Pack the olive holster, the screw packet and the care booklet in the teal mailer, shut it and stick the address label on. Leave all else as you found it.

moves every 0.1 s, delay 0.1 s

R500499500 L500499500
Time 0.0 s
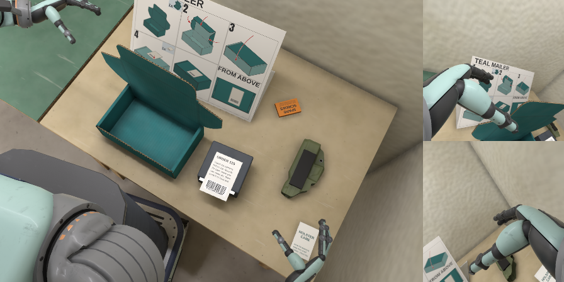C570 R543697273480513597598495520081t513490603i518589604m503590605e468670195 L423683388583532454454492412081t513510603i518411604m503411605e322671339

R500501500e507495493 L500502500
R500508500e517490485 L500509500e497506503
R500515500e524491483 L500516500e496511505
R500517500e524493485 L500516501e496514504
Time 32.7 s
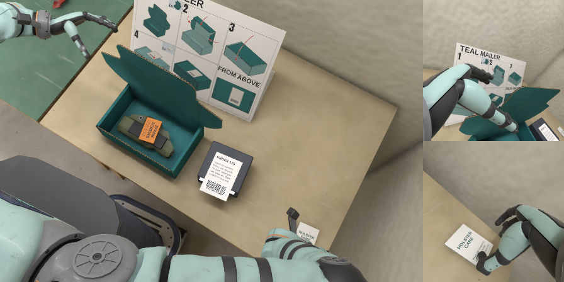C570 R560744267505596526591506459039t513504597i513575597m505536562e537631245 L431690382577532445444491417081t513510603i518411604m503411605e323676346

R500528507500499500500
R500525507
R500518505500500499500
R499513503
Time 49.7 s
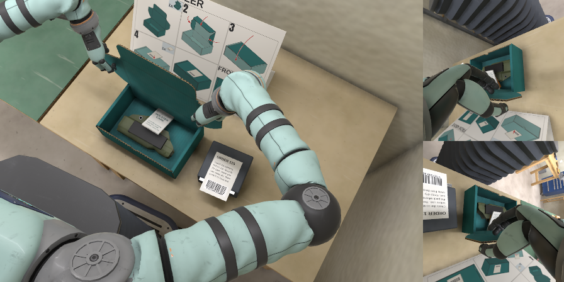C570 R498712341518594529405524480030t513518604i517560605m504560605e532637272 L430712383518594529475476594030t512482605i518440606m504439605e355669361

Li500506500m500505500
Rt500504500i500496500m500496500 Lt500495500i500506500m500505500
Rt500503500i500495500m500496500 Lt500495500i500506500m500505500
Rt500504500i500495500m500496500 Lt500495500i500506500m500500499
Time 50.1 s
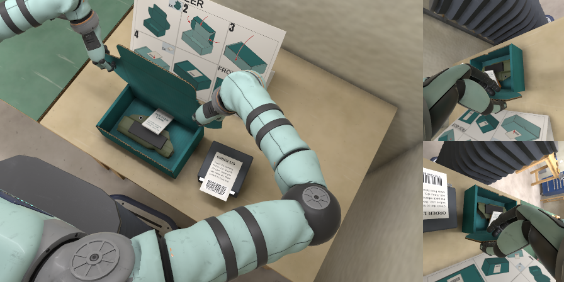C570 R498712341518594529405524480020t513523604i517554605m504556605e532637272 L430712383518594529475476594018t512476605i518447606m504444606e355669361

Ri500495500m500496500 Lt500500499i500506500
Rt500499500i500495500m500501500 Li500507499m500500499
Ri500495500m500501500 Li500507499
Ri500495500 Lt501492499i500504498m500501500
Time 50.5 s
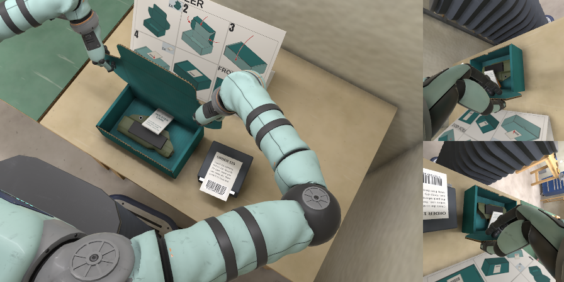C570 R498712341517594529405524480016t512523605i517548606m504554605e532637272 L430712383518594529475476594014t512475604i518455605m504444605e355669361

Ri500494500 Lt502479494i499510495m500505498
Rt501507498i500496498m500497499 Lt503475491i499511493m500507497
Rt502520494i499489494m500493497 Lt503477490i499512493m500510496
Rt500502500i500499500m500499500 Lt504477489i499515492m500511496
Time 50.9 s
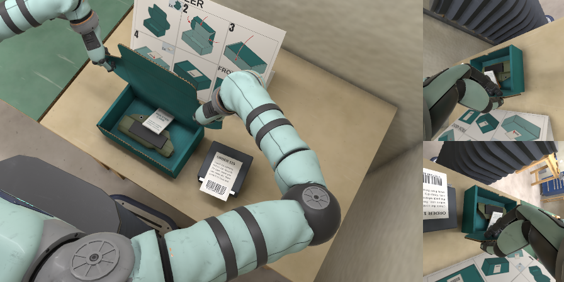C570 R498712341518594529405524480011t513525604i517542605m504554605e532637272 L430712383518594529475476594004t511468603i518459603m504445604e355669361

Rt501508498i500494498m500496498 Lt505476487i498516491m500511496
Rt503518493i499486493m500493497 Lm500509496
R498499499499500500500t504528487i498480489m500490496 L499498499499500500500t507474487i499517491m500511496
R496499496494501503500i498483490 L497498495495499503500
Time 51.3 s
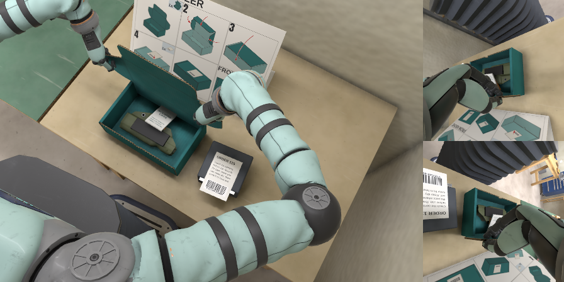C570 R498712341517594529405524480004t512529603i518538603m504552604e532637272 L430712383518594528475476594002t510467603i517459603m503447604e355669361

R494498493489501506500t505527487i498483491m500490497 L495498491490499506500
R492497492488500508500t506528486i498483490m500490496 L496498490488500508500t507473486i498517490m501510496
R490498493487500508500t507528486i497481489 L498498489487500508500
R488498494487500508500t507529486i497481488 L500498487487500508500
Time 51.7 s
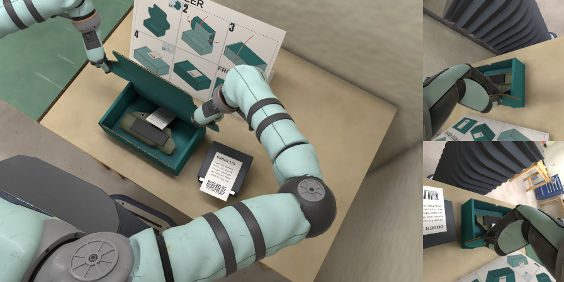C570 R496712338509599514403512478000t511530603i517537604m503548604e531638274 L428712380508599514476488596000t511467603i518460604m503450604e358666362

R487498495488501508500 L501498486488499507500
R487498497493507505500t506530485m501495498 L502498487492493504500m500505498
R488498499498514502500i497480488m500498500e502498497 L503498489497486501500i498519489m500502499e494509495
R488499499500517500500i496478487 L503499490499483499500
